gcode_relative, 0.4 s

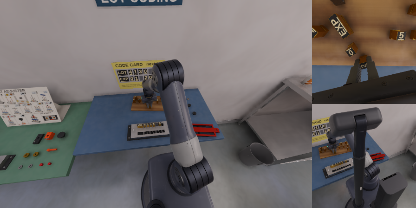R 555 140 39, 0 1 -100, 18 -98 -1, 16. Base. Head -6 50. Camera 18 146 713, 63 -7 -77, -11 -99 0

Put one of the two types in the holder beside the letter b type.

G91 G1 X0.2 Y0.9 Z14.4 A0.0 B0.1 C0.0 S0.1
